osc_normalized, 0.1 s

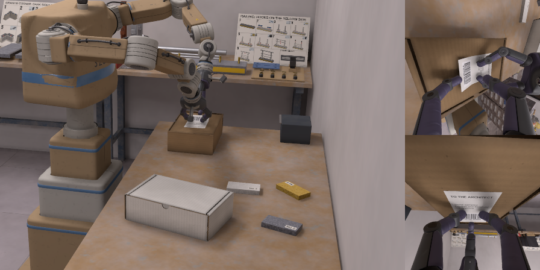R 431 39 89, 1 65 -76, -100 0 -1, 23, tips 0 -20 145, 0 20 146. L 431 86 113, 0 -58 -82, 0 -82 58, 40, tips 0 28 146, 0 -28 146. Base. Camera 785 -2034 786, -15 93 -34, 98 17 3

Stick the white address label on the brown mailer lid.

[0.000, 0.000, 0.000, 0.000, 0.000, 0.000, 0.49, 0.000, 0.000, 0.000, 0.000, 0.000, 0.000, -0.002, 0.050, 0.009, 0.000, 0.000, 0.000, 0.37, 0.000, 0.000, 0.000, 0.000, 0.000, 0.000, 0.000, 0.000, 0.000]
